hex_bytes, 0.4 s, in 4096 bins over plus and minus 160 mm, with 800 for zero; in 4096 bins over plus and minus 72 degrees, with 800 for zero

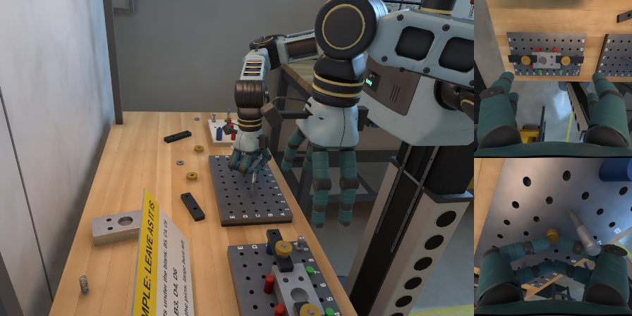R 77 480 751, 11 99 -9, 66 0 76, 7, tips 19 -11 109, 19 12 109, -19 6 107, -19 -6 107. L 133 266 396, 0 100 0, -18 0 98, 112, tips 19 66 131, 19 -66 131, -19 -66 131, -19 66 131. Base. Camera 516, 4 50 87, 100 -9 0

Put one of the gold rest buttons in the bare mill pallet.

804802816800800800FFF8008008008008008008008008008008008007FC8027FE800800800000800800800800800800800800800800800800800800800
